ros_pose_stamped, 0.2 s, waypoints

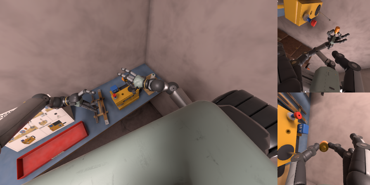R 523 -117 337, 74 60 -32, 25 20 95, 21, tips 0 -20 144, 23 77 145, 0 18 146, -23 79 144. L 511 119 294, -22 -97 -5, 47 -15 87, 46, tips 0 32 145, 23 -103 129, 0 -31 147, -23 -100 131. Base. Camera 117 -28 842, 48 -22 -85, -41 -91 0
right_pose: {position: {x: 0.5234, y: -0.1171, z: 0.3375}, orientation: {x: 0.349, y: 0.734, z: 0.526, w: 0.251}}
right_gripper: {position: 0.0207}
right_thumb: {thumb_x: 0.0000, thumb_y: -0.0201, thumb_z: 0.1445}
right_index: {index_x: 0.0230, index_y: 0.0775, index_z: 0.1449}
right_middle: {middle_x: 0.0000, middle_y: 0.0183, middle_z: 0.1457}
right_ring: {ring_x: -0.0230, ring_y: 0.0790, ring_z: 0.1443}
left_pose: {position: {x: 0.5106, y: 0.1193, z: 0.2944}, orientation: {x: 0.717, y: 0.105, z: -0.251, w: 0.642}}
left_gripper: {position: 0.0457}
left_thumb: {thumb_x: 0.0000, thumb_y: 0.0323, thumb_z: 0.1453}
left_index: {index_x: 0.0230, index_y: -0.1028, index_z: 0.1289}
left_middle: {middle_x: 0.0000, middle_y: -0.0310, middle_z: 0.1465}
left_ring: {ring_x: -0.0230, ring_y: -0.1001, ring_z: 0.1315}
base: {forward: 0.0000, left: 0.0000, turn_left: 0.000}

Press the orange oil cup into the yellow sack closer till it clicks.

right_pose: {position: {x: 0.5059, y: -0.0730, z: 0.3401}, orientation: {x: 0.259, y: 0.757, z: 0.567, w: 0.196}}
right_gripper: {position: 0.0060}
right_thumb: {thumb_x: 0.0000, thumb_y: -0.0016, thumb_z: 0.1370}
right_index: {index_x: 0.0230, index_y: 0.0772, index_z: 0.1448}
right_middle: {middle_x: 0.0000, middle_y: -0.0081, middle_z: 0.1342}
right_ring: {ring_x: -0.0230, ring_y: 0.0793, ring_z: 0.1442}
left_pose: {position: {x: 0.5055, y: 0.0981, z: 0.2933}, orientation: {x: 0.717, y: 0.106, z: -0.251, w: 0.642}}
left_thumb: {thumb_x: 0.0000, thumb_y: 0.0323, thumb_z: 0.1454}
left_index: {index_x: 0.0230, index_y: -0.1037, index_z: 0.1288}
left_middle: {middle_x: 0.0000, middle_y: -0.0305, middle_z: 0.1466}
left_ring: {ring_x: -0.0230, ring_y: -0.1028, ring_z: 0.1290}
